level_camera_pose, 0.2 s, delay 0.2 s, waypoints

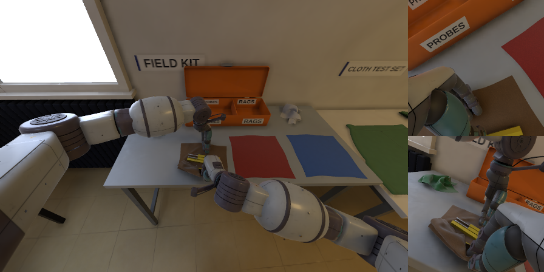R 7 575 335, -21 96 20, -1 -21 98, 0, tips 20 48 154, 31 64 155, 6 62 154. L 17 599 500, 7 88 -47, 0 -48 -88, 21, tips 21 -38 154, 30 -79 155, 6 -79 154. Base. Head 0 45. Camera 1447, 0 71 71, 100 0 0
R502644334479596520499479598000t500500500i500500500m500500500 L504650375507588453500452412021t500500500i500500500m500500500 B500500500 E500500

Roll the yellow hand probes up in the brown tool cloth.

R502645332479596520499479598000t502518494i498487495m500496498 L504650375507587451499451413022i500502500m500497501
